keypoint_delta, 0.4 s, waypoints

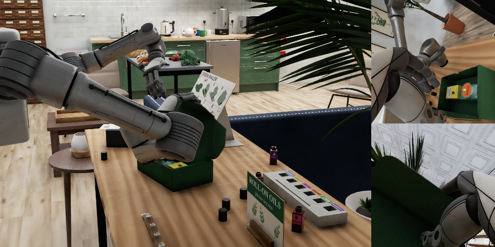R 20 346 1461, 78 34 52, 29 -94 19, 33, tips 15 26 134, 25 76 135, 6 75 135, -11 75 131. L -98 321 1628, 38 87 -33, 36 19 91, 40, tips 14 -23 134, 25 -79 136, 7 -79 135, -11 -80 132. Base. Camera 571, 0 26 97, 100 1 0

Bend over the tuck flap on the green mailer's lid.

R518462512466551476491552493t499496500i500501500m500505500r500504500 L500500501499500495502501503t500500500i500501500m500500500r500499500 B500500500
